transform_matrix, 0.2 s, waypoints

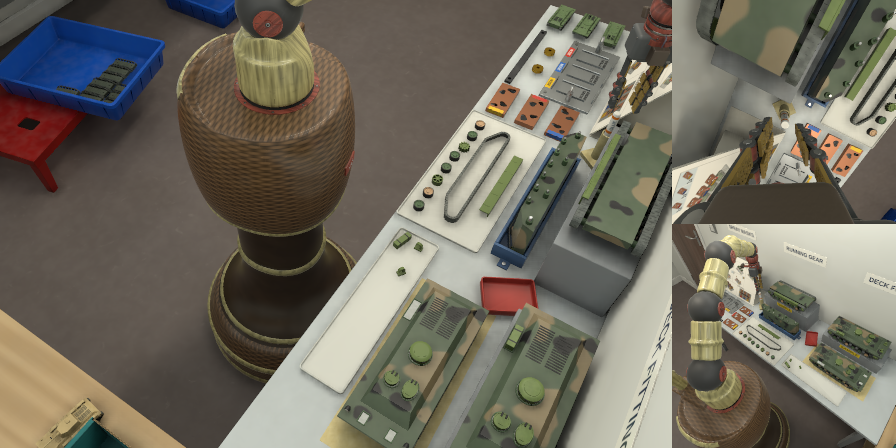R 754 270 194, 1 0 -100, -96 -27 -1, 36. Base. Camera 485 -887 1089, -20 56 -80, 94 33 0
matrix: 0.267 -0.964 0.008 0.754 -0.964 -0.267 -0.005 0.270 0.007 -0.006 -1.000 0.194; gripper: 0.036
base: 0.000 0.000 0.000

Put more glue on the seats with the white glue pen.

matrix: 0.266 -0.964 0.008 0.754 -0.964 -0.266 -0.005 0.270 0.007 -0.006 -1.000 0.154
base: 0.000 0.001 0.000
